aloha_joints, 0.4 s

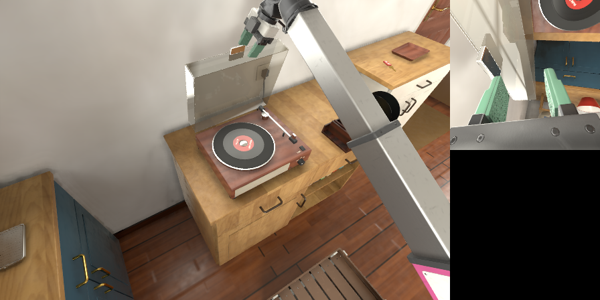R joints 0 117 278 324 21 -100 92, 1008 65 466, 26 35 -90, -96 -2 -29, 49. Camera 401 499 828, 56 -31 -77, -49 -87 0
[-0.001, 2.036, 0.278, 0.324, 0.363, -1.742, 1.612, 0.53]

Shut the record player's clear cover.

[0.004, 2.027, 0.310, 0.356, 0.392, -1.800, 1.667, 0.53]
